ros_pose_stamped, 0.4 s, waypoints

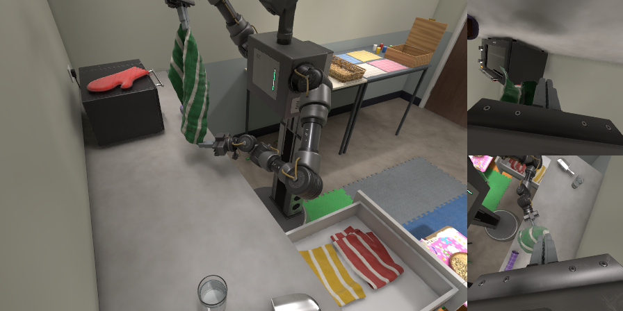R 474 2 1485, 0 50 -87, 77 55 32, 2. L 478 79 1024, 74 -64 -21, 65 76 0, 2. Camera 772 1011 1739, -34 -70 -63, -90 43 0
right_pose: {position: {x: 0.4743, y: 0.0018, z: 1.4851}, orientation: {x: -0.411, y: -0.874, z: -0.233, w: 0.110}}
right_gripper: {position: 0.0021}
left_pose: {position: {x: 0.4784, y: 0.0786, z: 1.0238}, orientation: {x: 0.270, y: 0.730, z: -0.219, w: 0.589}}
left_gripper: {position: 0.0019}

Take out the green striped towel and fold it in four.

right_pose: {position: {x: 0.4689, y: -0.0435, z: 1.4427}, orientation: {x: -0.378, y: -0.893, z: -0.224, w: 0.095}}
right_gripper: {position: 0.0000}
left_pose: {position: {x: 0.4945, y: 0.1615, z: 1.1273}, orientation: {x: 0.447, y: 0.687, z: -0.310, w: 0.482}}
left_gripper: {position: 0.0000}
